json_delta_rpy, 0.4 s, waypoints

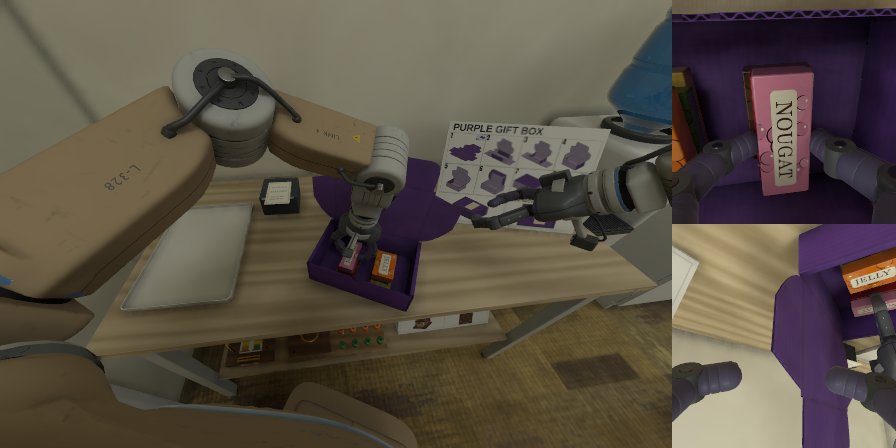R 505 -132 225, 37 61 -71, -86 52 0, 50, tips 0 -34 132, 0 33 132. L 450 105 58, 10 14 -98, 1 99 14, 29, tips 0 23 146, 0 -23 146. Base. Head 19 45. Camera 106 26 518, 66 24 -71, 33 -94 0

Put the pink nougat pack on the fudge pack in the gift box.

{"right": {"position": {"x": 0.3, "y": -0.2, "z": -0.3}, "index": {"index_x": 0.0, "index_y": 0.6, "index_z": 0.0}}, "left": {"position": {"x": 0.4, "y": 0.6, "z": -1.5}, "rotation": {"roll": 0.0, "pitch": -0.1, "yaw": -0.1}, "grip": 0.33, "thumb": {"thumb_x": 0.0, "thumb_y": 6.4, "thumb_z": -0.7}, "index": {"index_x": 0.0, "index_y": -7.7, "index_z": 0.3}}, "head": {"pan": -0.1, "tilt": 0.0}}
